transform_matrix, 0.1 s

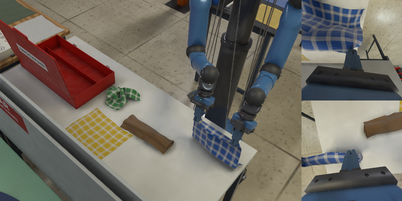R 509 -89 198, 36 -4 -93, -38 -92 -11, 2. L 588 92 201, 41 -13 -90, 50 86 10, 2. Base. Camera 1490 -24 1305, -66 -20 -72, -31 95 3
right matrix: 0.851 -0.383 0.358 0.509 -0.396 -0.917 -0.041 -0.089 0.344 -0.107 -0.933 0.198; gripper: 0.002
left matrix: -0.767 0.497 0.406 0.588 0.488 0.862 -0.133 0.092 -0.416 0.096 -0.904 0.201; gripper: 0.002
base: 0.000 0.000 0.000

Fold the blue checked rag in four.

right matrix: 0.837 -0.379 0.394 0.487 -0.394 -0.918 -0.046 -0.080 0.379 -0.117 -0.918 0.222; gripper: 0.000
left matrix: -0.759 0.495 0.423 0.568 0.487 0.863 -0.135 0.102 -0.432 0.104 -0.896 0.225; gripper: 0.000
